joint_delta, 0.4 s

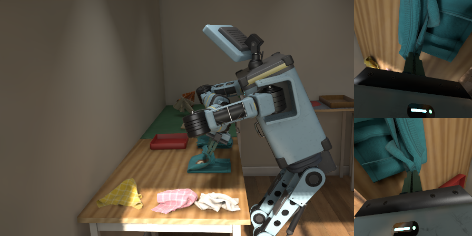R joints 104 24 -106 141 44 -97 32, 335 -77 879, 46 3 -89, 89 -5 46, 2. L joints 102 22 -103 141 46 -102 27, 331 78 885, 46 2 -89, -89 4 -46, 4. Torso joints 431. Base. Camera 253 1685 1430, 14 -97 -22, -99 -13 -6

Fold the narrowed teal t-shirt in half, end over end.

R448445403510366438581499 L479433370514385463613498
